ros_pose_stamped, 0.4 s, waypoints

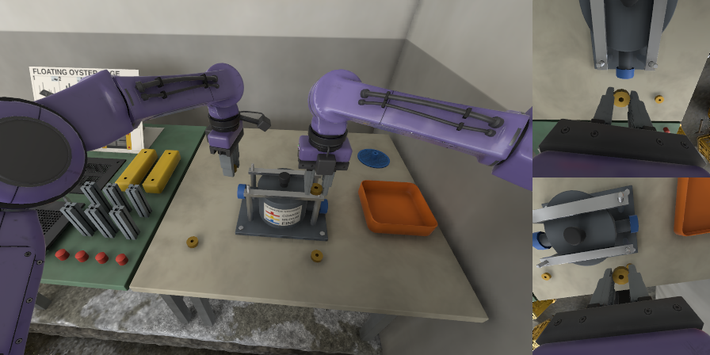R 511 -106 180, 1 0 -100, -5 -100 0, 27. L 605 97 159, 0 0 -100, -97 24 0, 27. Base. Camera 133 1 556, 74 1 -68, 1 -100 0
right_pose: {position: {x: 0.5114, y: -0.1060, z: 0.1804}, orientation: {x: -1.000, y: 0.024, z: -0.004, w: 0.000}}
right_gripper: {position: 0.0271}
left_pose: {position: {x: 0.6050, y: 0.0974, z: 0.1592}, orientation: {x: -0.615, y: 0.788, z: -0.003, w: 0.000}}
left_gripper: {position: 0.0271}
base: {forward: 0.0000, left: 0.0000, turn_left: 0.000}

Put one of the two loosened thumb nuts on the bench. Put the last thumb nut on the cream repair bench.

right_pose: {position: {x: 0.4657, y: -0.0765, z: 0.0978}, orientation: {x: -0.864, y: 0.504, z: -0.002, w: -0.001}}
right_gripper: {position: 0.0000}
left_pose: {position: {x: 0.5506, y: 0.1820, z: 0.1043}, orientation: {x: -0.232, y: 0.973, z: -0.003, w: -0.004}}
left_gripper: {position: 0.0000}
